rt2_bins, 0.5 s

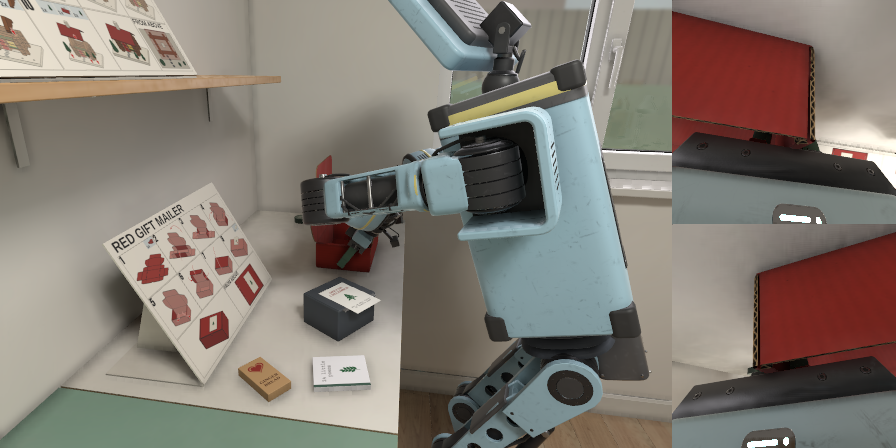R 525 -270 26, 52 15 -84, -29 96 -1, 13. L 457 -53 27, 53 16 -84, -28 96 0, 24. Base. Camera -61 934 535, 45 -83 -34, -87 -49 2

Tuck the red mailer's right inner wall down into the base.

0 128 128 130 128 128 128 227 127 131 132 147 134 129 217 128 128 128
